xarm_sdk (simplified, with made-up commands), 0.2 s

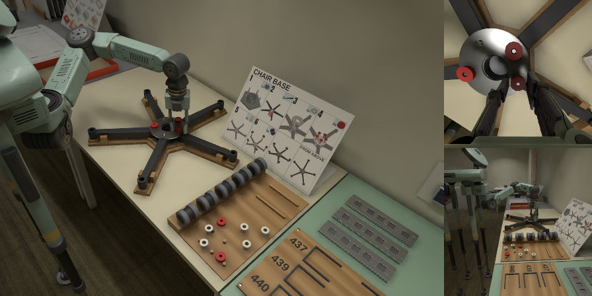R 631 -107 81, 0 0 -100, 74 -67 0, 34. Base. Camera 40 -884 828, 55 51 -66, 71 -70 6
arm.set_servo_cartesian([631.0, -106.7, 80.8, 179.9, 0.0, 47.9])
arm.set_gripper_position(242)
base.move(0.0, 0.0, 0.0)

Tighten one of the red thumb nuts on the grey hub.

arm.set_servo_cartesian([630.4, -106.9, 80.8, 179.9, 0.0, 70.3])
arm.set_gripper_position(136)
